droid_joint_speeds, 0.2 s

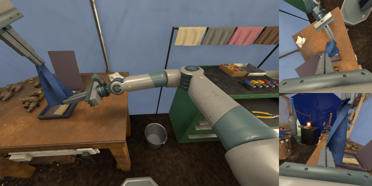R joints 86 7 -96 100 -75 8 -22, 478 331 245, -12 97 -23, 99 13 1, 2. L joints 148 60 -113 112 -67 95 124, 509 364 436, 30 0 -95, -92 26 -29, 2. Torso joints 711. Base. Head -3 42. Camera 139 -2 591, 74 -4 -67, -5 -100 0

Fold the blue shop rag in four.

[0.78, -0.08, -0.75, 0.19, 0.10, -0.62, 0.47, 1.00, -0.09, 0.01, 0.10, 0.00, -0.03, 0.05, -0.68, 0.99, 0.000, 0.000, 0.000, 0.00, 0.00, 0.00]
